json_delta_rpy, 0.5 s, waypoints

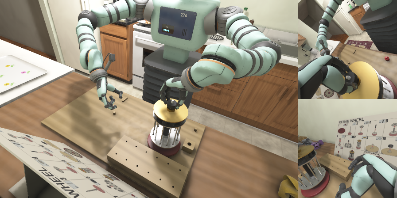R 555 -3 150, -26 74 -62, 96 24 -11, 26, tips 13 13 91, 14 66 92, 5 37 62. L 527 185 221, -1 0 -100, 28 96 0, 24, tips 12 -20 105, 18 -57 105, 3 -56 105. Base. Camera 914 287 541, -71 -34 -62, -48 87 7

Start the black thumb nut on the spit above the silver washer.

{"right": {"position": {"x": -0.2, "y": -0.8, "z": -0.4}, "rotation": {"roll": 0.1, "pitch": 0.1, "yaw": 0.0}, "thumb": {"thumb_x": 0.1, "thumb_y": -0.6, "thumb_z": 0.0}, "index": {"index_x": 0.0, "index_y": -0.1, "index_z": 0.0}, "middle": {"middle_x": 0.0, "middle_y": 0.1, "middle_z": -0.5}}, "left": {"position": {"x": 0.7, "y": -0.2, "z": 0.5}, "rotation": {"roll": 0.3, "pitch": -0.1, "yaw": 1.9}, "grip": 0.37, "thumb": {"thumb_x": 0.5, "thumb_y": 3.3, "thumb_z": 0.3}, "index": {"index_x": 0.2, "index_y": -3.4, "index_z": 0.4}, "middle": {"middle_x": 0.1, "middle_y": -3.4, "middle_z": 0.4}}, "base": {"forward": 0.0, "left": 0.6, "turn_left": 0.0}}
